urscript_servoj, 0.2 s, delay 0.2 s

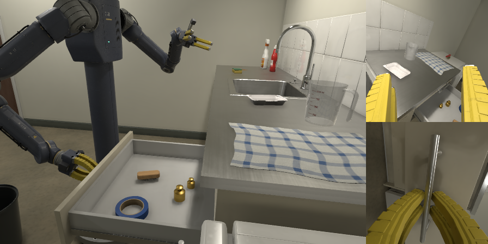R joints -51 32 -3 95 -132 -32 -92, 205 -454 35, 94 2 -34, 34 1 94, 9. L joints 35 38 -34 137 50 -54 -116, 553 70 554, 68 -73 -7, -65 -65 40, 110. Camera 699 -1206 586, -17 92 -35, 98 19 2
servoj([-0.8839, 0.5630, -0.0501, 1.6661, -2.3071, -0.5645, -1.5990]) # right
rq_move(235) # right
servoj([0.6120, 0.6669, -0.5884, 2.3922, 0.8698, -0.9483, -2.0321]) # left
rq_move(0) # left

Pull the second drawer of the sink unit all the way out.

servoj([-0.9062, 0.5614, -0.0564, 1.6625, -2.3132, -0.5925, -1.5833]) # right
rq_move(253) # right
